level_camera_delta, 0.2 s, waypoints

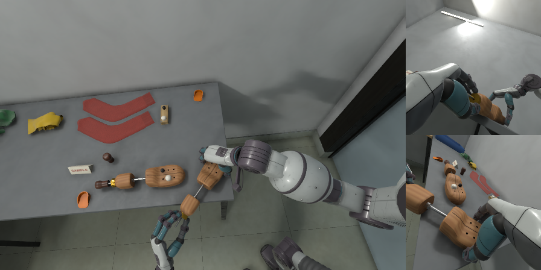R -14 785 293, -6 100 4, -83 -7 55, 77, tips 22 7 153, 30 105 155, 6 104 154. L -145 785 96, 55 0 83, 59 71 -39, 26, tips 22 -34 153, 34 -81 155, 8 -81 155. Base. Camera 813, -7 87 49, 100 8 0

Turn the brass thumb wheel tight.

R501502501500500501486t500532497i500481498m500488498 L500500499503501502485t500489497i499506498m500506498 B500500500
